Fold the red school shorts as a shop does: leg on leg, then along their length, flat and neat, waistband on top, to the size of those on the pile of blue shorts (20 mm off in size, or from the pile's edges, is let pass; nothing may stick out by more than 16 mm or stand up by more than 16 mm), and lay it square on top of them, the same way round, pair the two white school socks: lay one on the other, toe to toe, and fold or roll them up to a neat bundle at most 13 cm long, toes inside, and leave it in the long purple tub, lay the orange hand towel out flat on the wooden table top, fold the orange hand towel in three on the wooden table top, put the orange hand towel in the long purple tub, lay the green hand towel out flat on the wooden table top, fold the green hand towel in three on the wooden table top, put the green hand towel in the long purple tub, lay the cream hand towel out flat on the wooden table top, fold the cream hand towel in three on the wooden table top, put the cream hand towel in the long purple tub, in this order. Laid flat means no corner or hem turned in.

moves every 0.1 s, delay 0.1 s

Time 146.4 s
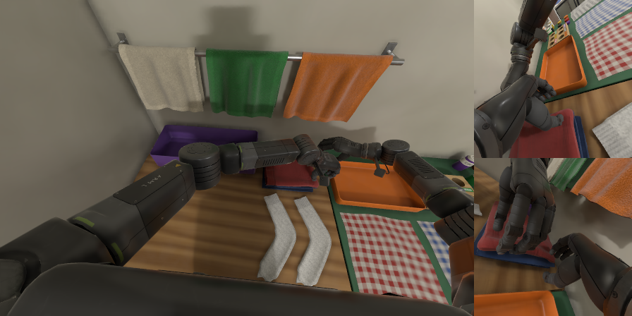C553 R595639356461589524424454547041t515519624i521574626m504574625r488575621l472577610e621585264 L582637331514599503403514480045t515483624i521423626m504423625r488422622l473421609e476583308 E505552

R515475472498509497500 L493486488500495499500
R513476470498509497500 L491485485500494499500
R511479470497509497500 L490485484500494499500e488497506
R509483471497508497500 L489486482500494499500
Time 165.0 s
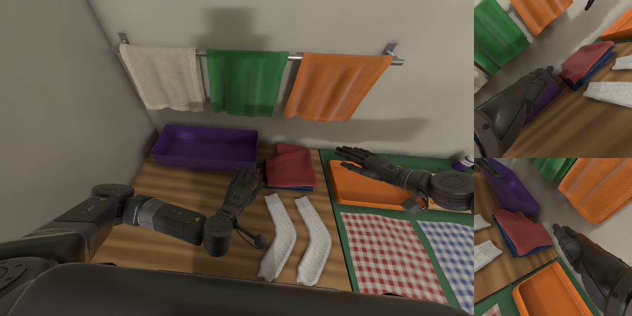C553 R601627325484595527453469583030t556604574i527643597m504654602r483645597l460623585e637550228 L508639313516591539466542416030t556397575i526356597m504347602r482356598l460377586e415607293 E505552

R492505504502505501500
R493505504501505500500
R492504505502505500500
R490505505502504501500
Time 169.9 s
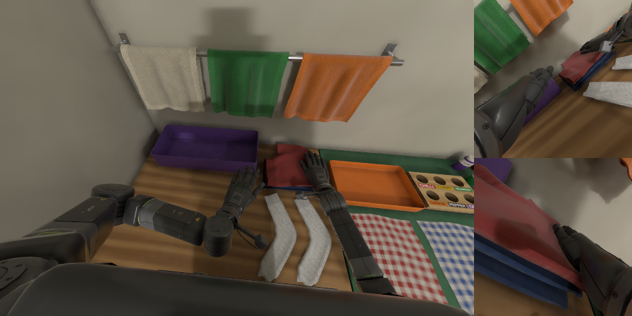C552 R580664350504588547507453588029t555604574i527643597m504653602r483645597l460623585e587627228 L509639313516591539466542416030t556397575i526356597m504347602r482356598l460377586e416607293 E505552

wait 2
Rt499500500i501499502m501499502
hold
Rt499500501m501499502
Rt499500501i500499501
R499502500t498500501
R499499500
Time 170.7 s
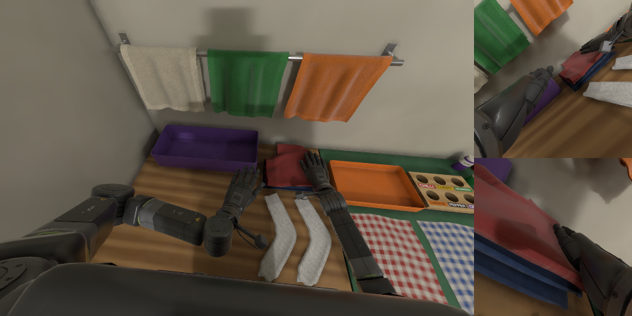C552 R580664350504588547507453588029t554604574i527643597m505654602r483645597l460623585e587627228 L509639313516591539466542416030t556397575i526356597m504347602r482356598l460377586e416607293 E505552

R500495500t498500500
R500492500
R500489499t499501500
R499486499500499500500i499500499m500500499
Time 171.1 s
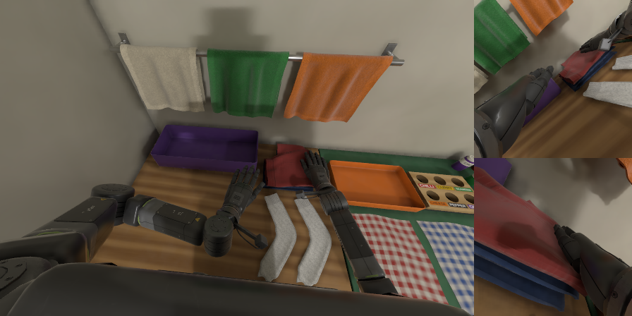C553 R580662349504589546507453588028t552604575i527643598m505653603r483645597l460623585e588626228 L509639313516591539466542416030t556397575i526356597m504347602r482356598l460377586e416607293 E505552

R500485498t502500500m499501499
R500484498t503499500i500501499
R500483498499499500500
R500482498
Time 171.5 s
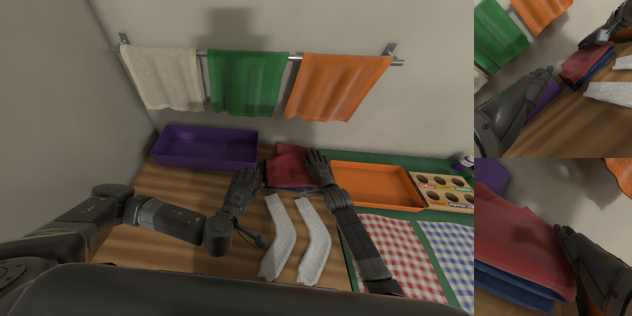C553 R580657348504588546507453588029t554605575i527643597m504654602r483645597l460623585e590625227 L509639313516591539466542416030t556397575i526356597m504347602r482356598l460377586e416607293 E505552

R500480497498498500500
R502480496498498500500
R504479496497497500500
R507480495497496500500
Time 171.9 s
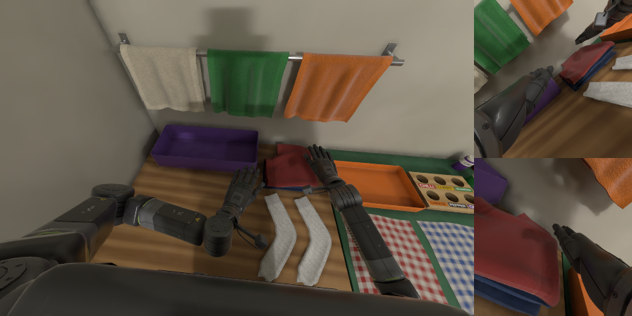C553 R581648347502590544504456590030t555604575i527644597m504654602r483645597l460623585e598621228 L509639313516591539466542416030t556397575i526356597m504347602r482356598l460377586e416607293 E505552

R510479493496495500500
R512479492495494500500
R513479491494493500500
R515479490494492500500e540461502
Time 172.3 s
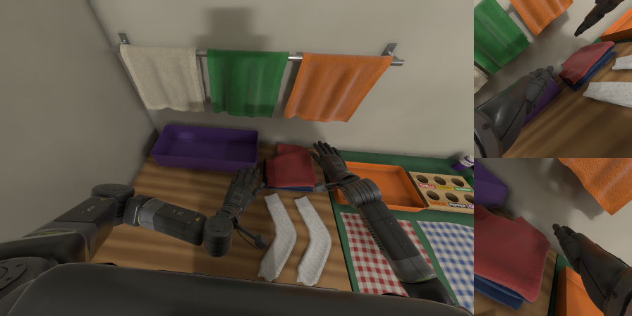C553 R585641344500592539498461592030t555604575i527644597m504654602r483645597l460623585e608614228 L509639313516591539466542416030t556397575i526356597m504347602r482356598l460377586e415607293 E505552

R515480490493492499500e539457502
R516481490493492499500e535455502
R516482490493492499500e530456501
R516483491494492499500e525457500
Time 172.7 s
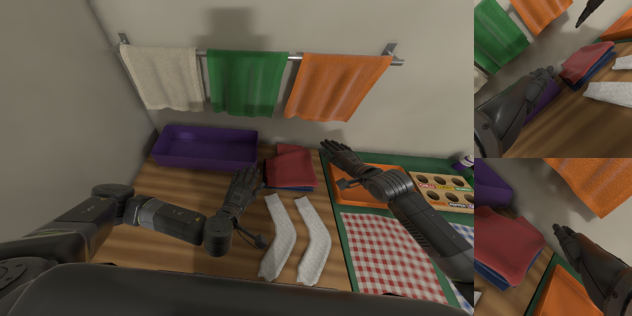C553 R592632339496596529486471595030t555604575i527644597m504654602r483645597l460623585e626593229 L509639313516591539466542416030t556397575i526356597m504347602r482356598l460377586e415607293 E505552

R515484491494492499500e521458501
R514486491494493499500e516463500
R512488492494493499500
R510489494495494499500
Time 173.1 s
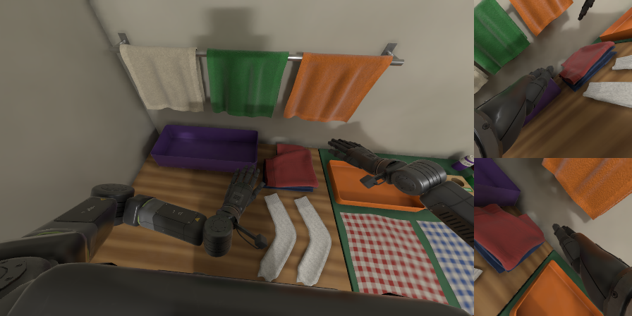C553 R598627334496598521475479595030t555604575i527644597m504654602r483645597l460623585e633577229 L509639313516591539466542416030t556397575i526356597m504347602r482356598l460377586e415607293 E505552

R507491496497496499500
hold
hold
hold
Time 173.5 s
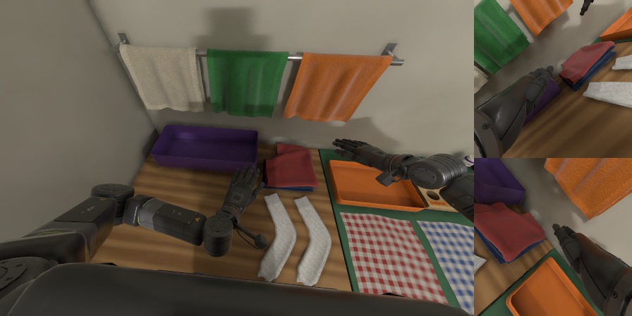C553 R601624333495598517470483594030t555604575i527644597m504654602r483645597l460623585e634573229 L509639313516591539466542416030t556397575i526356597m504347602r482356598l460377586e415607293 E505552

hold
hold
R499500500
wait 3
Rt501500500m500501499
Rt513490505i499494506m500499500r500499501
Rt523464522i497486514m500487511r501494506l501499502
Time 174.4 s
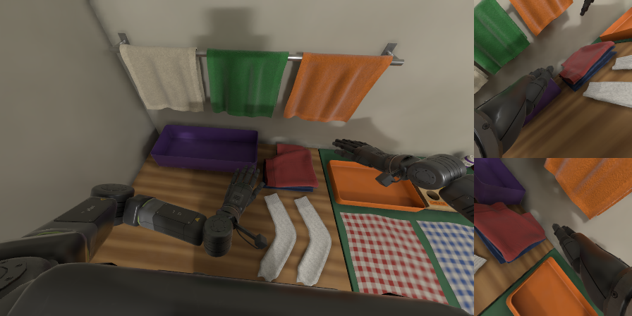C553 R601624333495598517471483594030t556604575i527643597m504654602r483645598l460623585e634573229 L509639313516591539466542416030t556397575i526356597m504347602r482356598l460377586e415607293 E505552

Rt511435540i495471523m500470520r502486513l503496505
Rt475413544i495470520m500465517r504476518l507490511
Rt445418529m500472511r503477515l510484515
Rt447446511i499488505m500482505r503477511l508486512
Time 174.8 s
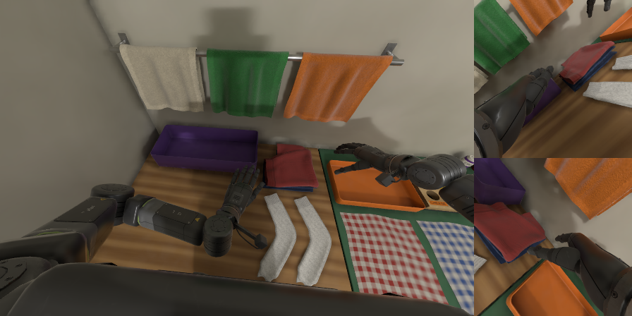C553 R601624333495598517471483594083t549516625i521610622m504617623r486622616l467614595e634573229 L509639313516591539466542416030t556397575i526356597m504347602r482356598l460377586e415607293 E505552

Rt471472499m500489503r501485506l504492506
Rt490489497i500498501l502497503
Rt494496498
Rr500499500
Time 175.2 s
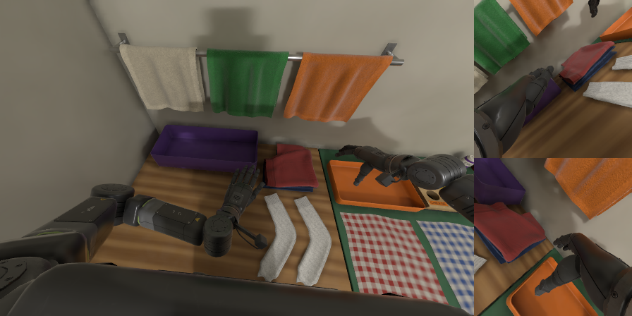C553 R601624333495598517471483594096t518488623i521606624m504606626r487607622l472604602e634573229 L509639313516591539466542416030t556397575i526356597m504347602r482356598l460377586e415607293 E505552

Rt497500500 Lt509506503i500504505m500502502
Rl500499501 Lt522529518i498514514m500511511r501504505l501501501
Lt516559536i496523519m500522517r502512512l503505506
Rl499500500 Lt484584545i495530520m500534519r504529520l507509510
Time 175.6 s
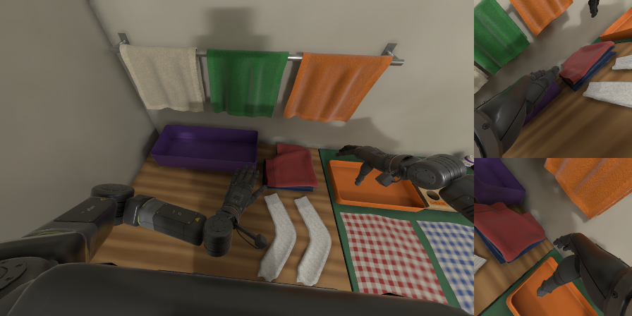C553 R601624333495598517471483594096t515488623i521606624m504606626r487607622l472604602e634573229 L509639313516591539466542416037t571411584i525365606m504353608r483358601l460378586e415607293 E505552

Rl500501500 Lt446587533i497521513m500530513r504530518l510515514
Lt445560515m500521507r503520510l508511509
Lt467531501i500507504m500513502r501512504
Lt489513497i500505502l502504503
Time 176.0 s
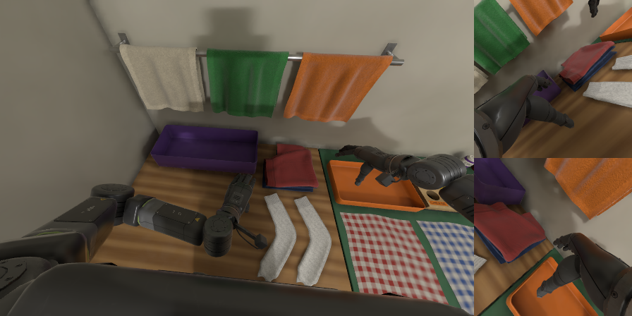C553 R601624333495598517471483594096t515488623i521606624m504606626r487607622l472604602e634573229 L509639313516591539466542416096t525505625i521390622m504388625r487388620l470392600e415607293 E505552

Lt493505499
Lr500501500 B494497499
B484492498
B471487497
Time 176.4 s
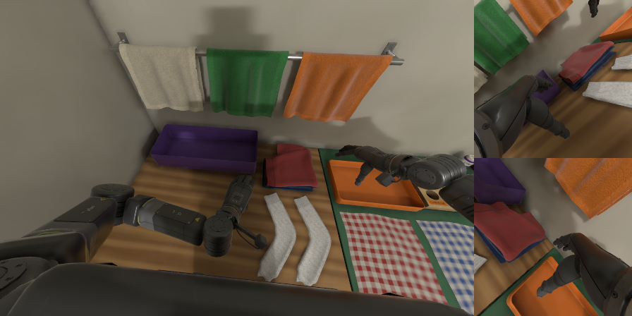C553 R601624332496599516471483594096t515488623i521606624m504606626r487607622l472605602e635573228 L509639312516591539466542416096t516512623i521394624m504394625r487393621l472395602e415607292 E505552

B460482496
R501498495 B451477495
B445474494
B443473494
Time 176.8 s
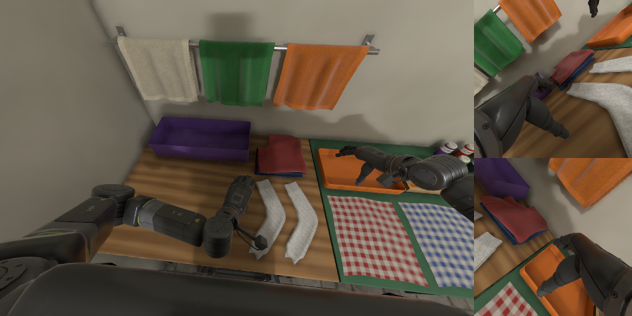C553 R601624332496598517470483594096t515488623i521606624m504606626r487607622l472605602e635572228 L509639312516591539466542416096t515512623i521394624m504394625r487393621l472395602e415607293 E505552

B442473494
B446475494
B452478494
B461481495
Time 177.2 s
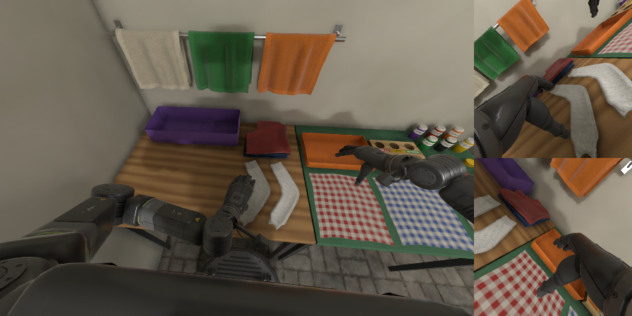C552 R601624333495598517471482594096t515488623i521606624m504606626r487607622l472605602e634573230 L508639313516590540466543416096t515512623i521394624m504394625r487393621l472395602e415607294 E505552

B472487497
R499501505499500500500 B484493499
hold
hold
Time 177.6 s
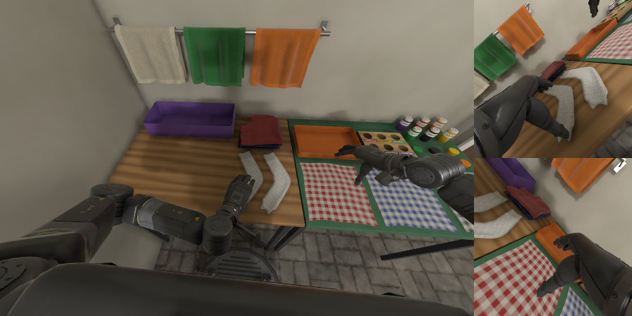C552 R601624334495598517471483594096t515488623i521606624m504606626r487607622l472605602e633574231 L508639314516590540466543416096t515512623i521394624m504394625r487393621l472395602e414606295 E505552

R498500502
L500499499
L501498497500501500500
L500499498
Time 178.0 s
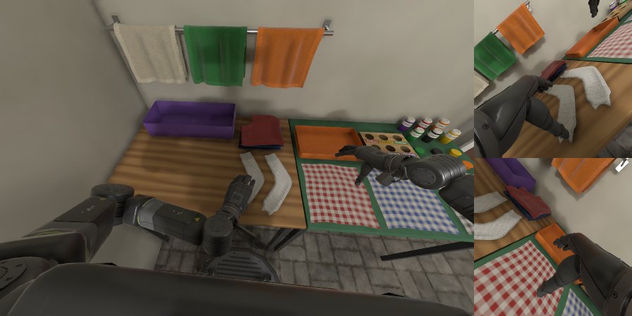C553 R601624332495599516471483594096t515488623i521606624m504606626r487607622l472605602e635573228 L509639312516591539466542416096t515512623i521394624m504394625r487393621l472395602e415607293 E505552

hold
hold
hold
hold
